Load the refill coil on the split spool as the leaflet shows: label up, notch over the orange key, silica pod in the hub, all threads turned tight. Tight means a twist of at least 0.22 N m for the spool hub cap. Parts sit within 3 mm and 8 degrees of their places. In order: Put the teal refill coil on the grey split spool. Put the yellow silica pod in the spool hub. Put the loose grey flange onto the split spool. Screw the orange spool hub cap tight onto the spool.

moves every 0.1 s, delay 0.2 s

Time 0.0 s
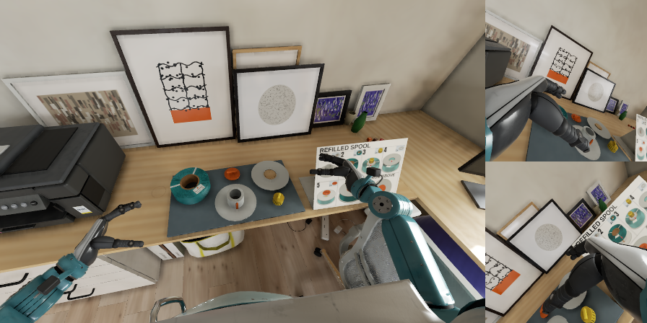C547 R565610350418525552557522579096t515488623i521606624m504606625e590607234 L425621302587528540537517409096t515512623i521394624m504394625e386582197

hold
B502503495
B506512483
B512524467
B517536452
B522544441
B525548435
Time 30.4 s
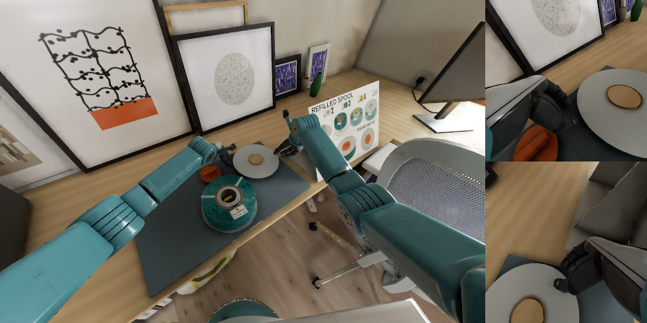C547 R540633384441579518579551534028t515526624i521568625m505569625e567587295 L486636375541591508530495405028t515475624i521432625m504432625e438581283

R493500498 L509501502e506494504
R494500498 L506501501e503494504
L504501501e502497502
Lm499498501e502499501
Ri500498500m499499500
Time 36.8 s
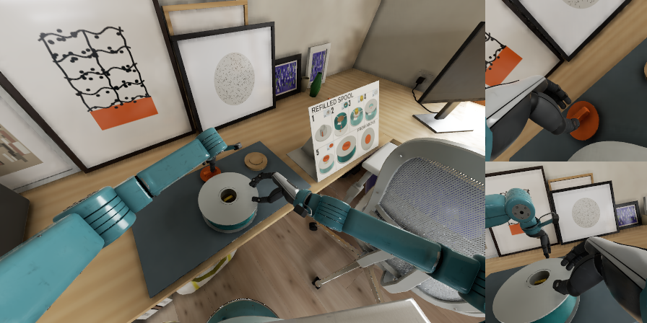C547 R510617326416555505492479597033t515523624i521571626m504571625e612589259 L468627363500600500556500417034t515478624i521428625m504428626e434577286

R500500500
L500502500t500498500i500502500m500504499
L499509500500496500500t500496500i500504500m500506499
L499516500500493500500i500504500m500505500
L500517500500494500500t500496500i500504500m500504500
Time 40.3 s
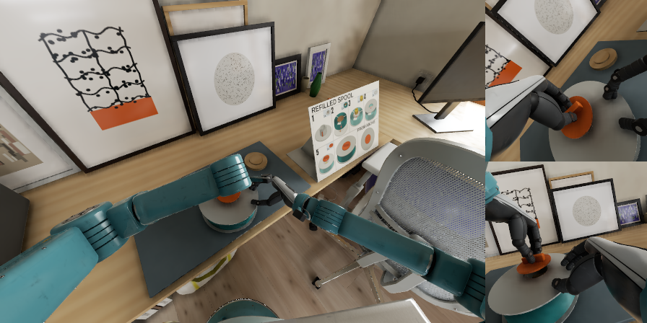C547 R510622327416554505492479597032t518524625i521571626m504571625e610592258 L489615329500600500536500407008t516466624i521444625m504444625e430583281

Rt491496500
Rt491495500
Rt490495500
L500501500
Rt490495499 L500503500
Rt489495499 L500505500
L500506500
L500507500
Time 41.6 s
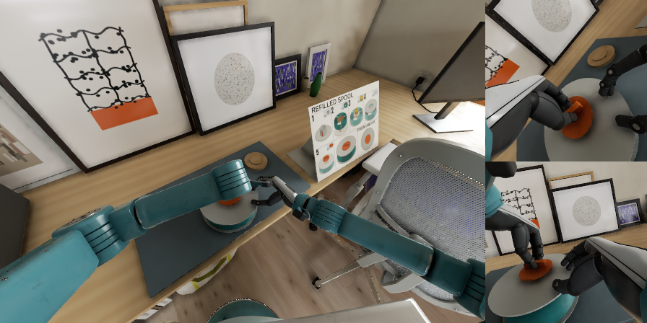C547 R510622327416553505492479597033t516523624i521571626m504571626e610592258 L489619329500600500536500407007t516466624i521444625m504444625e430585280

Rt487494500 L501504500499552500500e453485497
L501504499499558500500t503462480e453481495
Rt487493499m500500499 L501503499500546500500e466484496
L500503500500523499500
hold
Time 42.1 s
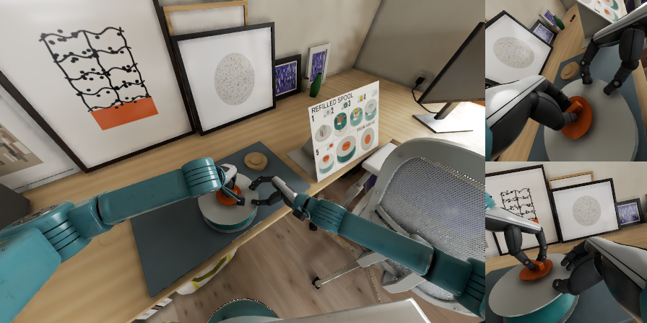C547 R510622327416553505492479598032t516524625i521571626m504571626e610592258 L490619328499600501461500408007t516466624i521444625m504444625e412578279

Rt487492499
Rt486492499
L500503500500500500500t501470487i499519491m500510495
L499501500502500499500t500489497i500507498m500504499
L497498500506499498500t500501500i499499500m500499500
L495497499512496495500t500501500i498498500
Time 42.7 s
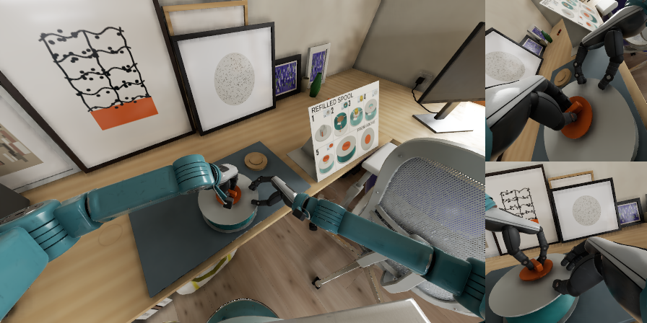C547 R510622327416553505492480598033t516523624i521571626m504571625e610592258 L489619328500600501456501410008t516467624i523444625m504444625e410577278

Rt485492500 L492496499517494493500t500501499i499498499m500499499
L490496498519493491500t500501499i499498499m500499499
L490497499518493492500t499505500i499495500m500494499
Rt485492499 L491498508512492495500t499508500i500489500m500489499
L493499518505491498500t499506501i501491501m500489500
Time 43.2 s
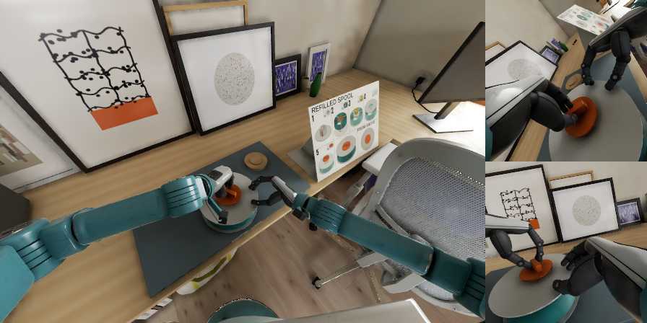C547 R510622327415553505492480598033t516523624i521571626m504571625e610592258 L487617329509597523464525410014t516469624i521440625m504440626e405583270

L501501523501491500500m500495500e515501510
Rt485491499 L508501522500491500500
L516501516500490500500m500501500
R501508499 L521501508500490500500t501497500
L522501497500491500500t502496500
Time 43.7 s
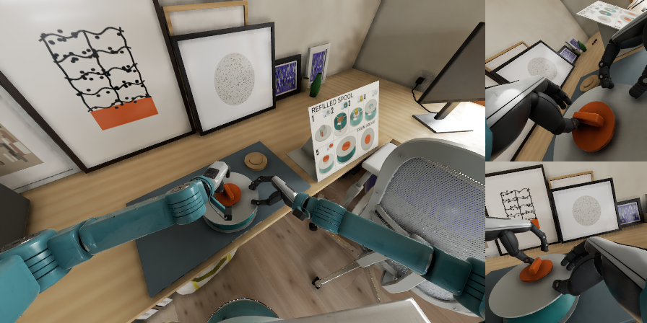C547 R510622327415553505492480598033t515523624i521571626m504571625e610592258 L486617338508593535481536409033t514478625i521430625m504430625e412587271

L520501489500491500500
L514502481500491500500
L506502477500491500500t503502500e513510495
L495503477500491500500t503504500
Rt485490499 L486503480500491501500t502505500
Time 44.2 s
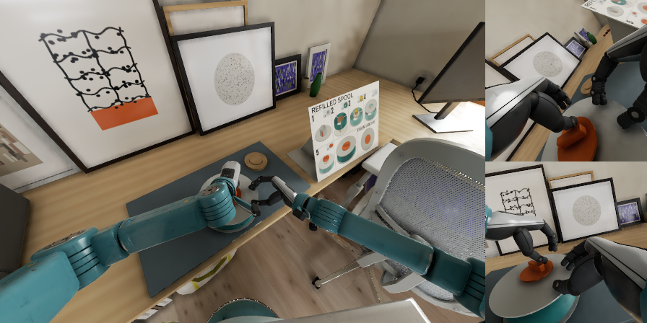C547 R510622327415553505492480598033t515523624i521571626m504571625e610592258 L494617334502593536496536407026t515471624i521430625m504430625e424593271

L479502489500490501500t500506501
L476502497499490500500t498505501
L477501507499491500500
L481501515500491501500t496503500
L490501521500490501500t495500500e507495508
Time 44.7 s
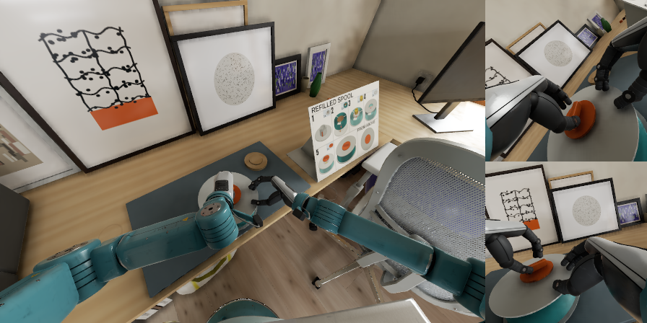C547 R510622327415553505492480598033t515523624i521571626m504571625e610592258 L486617327496593535512536407032t519477625i521430625m504430625e421595267

Rt486490498 L499501524500491500500
L509501521500491500500t497497499
L516501515500491500500t500495499
Rt486490499 L521500506501491500500t502495499
L523500498501491500500t505496500
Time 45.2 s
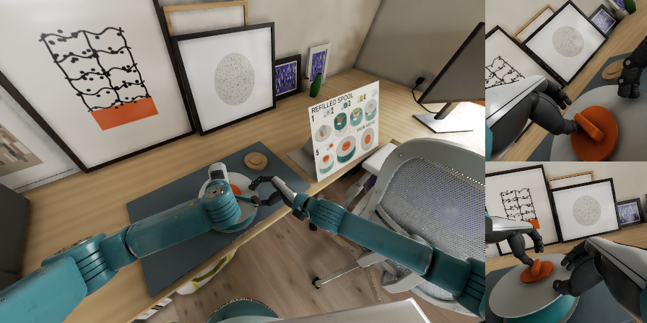C547 R510622327416553505492480598034t515522623i521571626m504571625e610592258 L484618337489594534528535411034t511479624i521430625m504430625e430594271

L521502488500491500500t506499500
Rt486490500 L515503481500491500500t506502501
L505503477500491500500t504505501e513505495
L496502476500491500500t502506502
Rt487490500 L486502481500491500500t499507502
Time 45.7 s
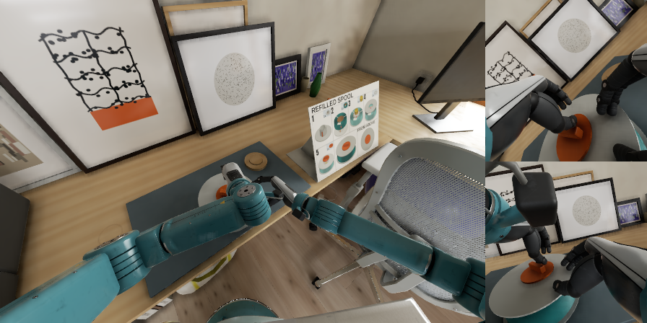C547 R510622327415553505492480598034t515522624i521571626m504571625e610592258 L492618333484593532542536417026t516471623i521430625m504430625e443595271

L481502487499490500500e498511486
Rt487492500 L487502493499490501500t494506501e510513482
L498502497499490501500t491505500e522511482
L505502502498491500500t491502499e527506488
L506501504497492498500t492500499e525501493
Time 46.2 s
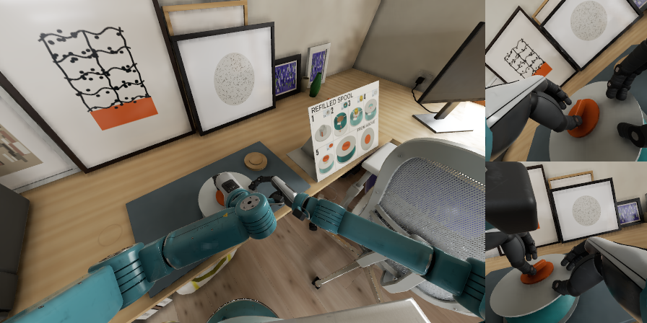C547 R510622327415553505493480598034t516522625i521571626m504571625e610592258 L487618326479593529556536425033t521478625i521430625m504430625e447600264

L504501503498495498500t495499499e515500497
Lt501497500
Rt487492499 L501501501t503497500
hold
Rt488492499
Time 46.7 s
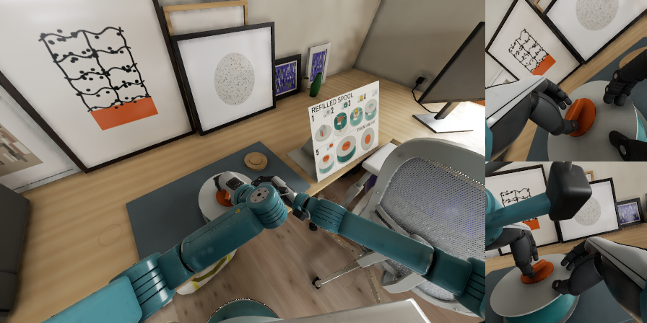C547 R510622327415553505492480598034t516522625i521571626m504571625e610591258 L489618326478595524564532430033t512478624i521430625m504430625e454600262

hold
L499500501499499499500
L498502503491497492500
L497505505484495485500
L496506505483499484500
L497506504487507488500e487498506
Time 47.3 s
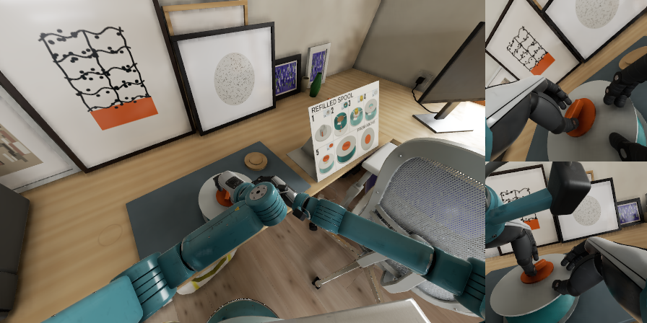C547 R510622327416553505492480598034t516522624i521571626m504571625e610592258 L489619327485598516568522430031t515476624i521430625m504430625e456600263

R501505500 L498505503493525494500e459496514
R502501499 L498506502497541498500e441496513
R505495499t489493500 L498508501499552500500e439497504
R510489499 L499511500499555501500i500501500e443496498
R519483500 L499511500499551501500e453495495
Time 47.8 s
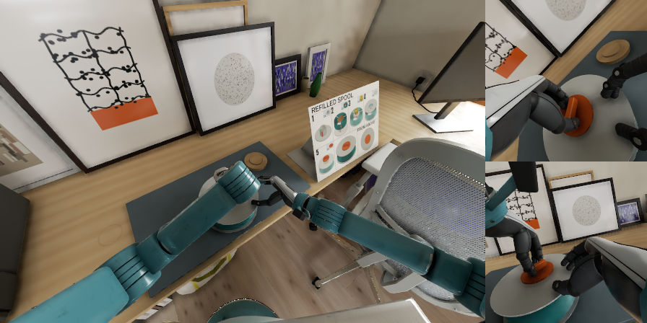C547 R510621326416554505492480598036t513520624i521571626m504571625e611591258 L488621328501600501535500406031t516477624i521430625m504430625e436598267

R525480500t502501500 L498511500499545501500t499496500i500503500m500501500e464494496
R529479499t508506500 L498511500500541501500t500491498i500506498m500503499e469491499
R528479499t509506500 L498511500500540501500t501485497i500509498m500504499
R523482500t506505500 L498511500499540501500t500487497i500508498
R516488500 L499511501500540500500t500489498
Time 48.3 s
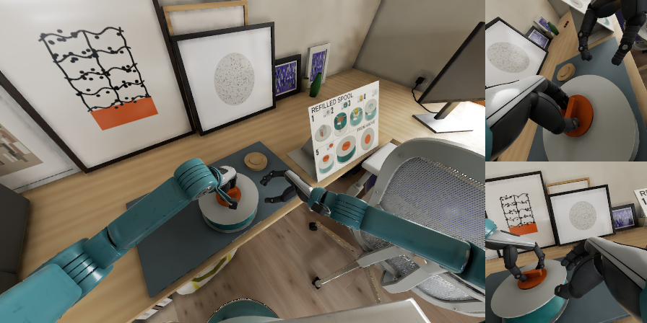C547 R522612326416555505492479598037t511519624i521571626m504571625e622578257 L488621329500600500453500412029t516476624i521431625m504432625e417592269

R509494501 L499511501500537500500t498492498i500506499
L499510500500533501500t496494499i501505499m500499500
L499510500499527501500i501505499
L499510499499521501500
L499510498500513501500t489493499i502506499
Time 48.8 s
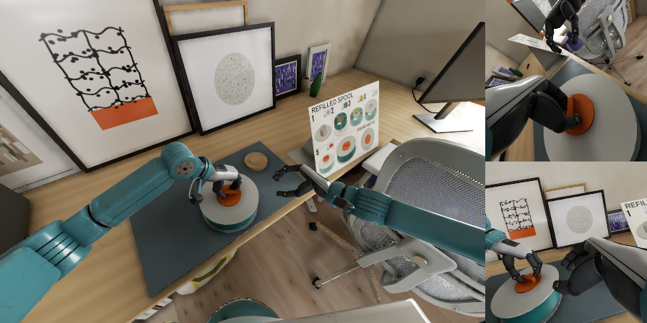C547 R528607326416555505492479598034t515522624i521571626m504571625e625573256 L489621329501600501412501453027t525474624i519431625m504434624e413585273

L500510498t488491499i503508499m500501500
Lt487490499i503509499
Lt487490498
Lt487492499i503508499
Lt487494499i503506499m500499500
Lt486496500i503505500
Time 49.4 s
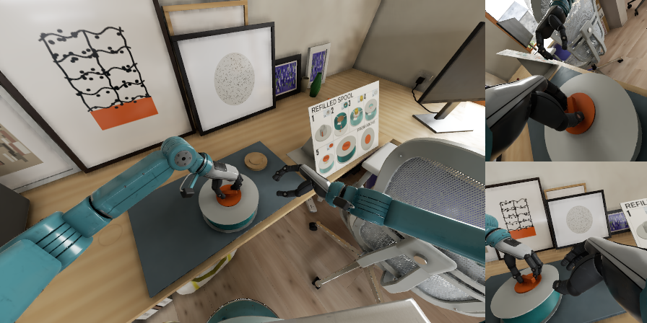C547 R528607326416554505492479598034t515522624i521571626m504571625e625573256 L488621330501600501405501468027t530473623i518430625m504434624e413583276

R501501501 L499510498499503501500t486498500i503504500m500498501
Lt486499500i503503500
Li503502500
Lt486500500m500499500
Lt486499501
Lt486497501i503503500
L499510497499491502500t488499501i501501500m500499500
L498509496499469502500t488506501i501495500m500493501
L497504497499462501500t488514501i501488500m500487501
